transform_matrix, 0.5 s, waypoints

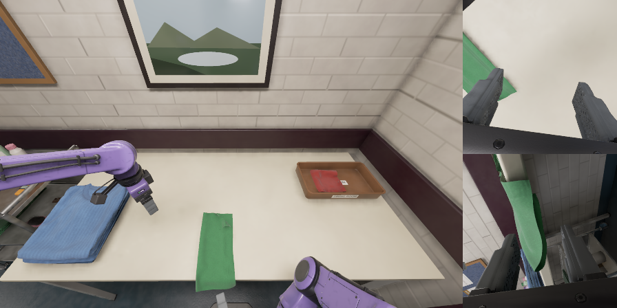R 202 36 -11, 92 32 -22, -24 0 -97, 48. L 431 285 262, 0 0 -100, 70 71 0, 80. Base. Head 0 43. Camera 133 0 758, 73 0 -68, 0 -100 0
right matrix: 0.314 -0.237 0.919 0.202 -0.947 -0.001 0.323 0.036 -0.075 -0.972 -0.225 -0.011; gripper: 0.048
left matrix: -0.713 0.701 0.000 0.431 0.701 0.713 0.003 0.285 0.003 0.002 -1.000 0.262; gripper: 0.080
base: 0.000 0.000 0.000
head: 0.001 0.750

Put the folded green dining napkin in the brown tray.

right matrix: 0.314 -0.238 0.919 0.244 -0.946 -0.002 0.323 0.055 -0.075 -0.971 -0.226 -0.008
left matrix: -0.713 0.701 0.000 0.431 0.701 0.713 0.003 0.285 0.002 0.002 -1.000 0.262
head: 0.000 0.750
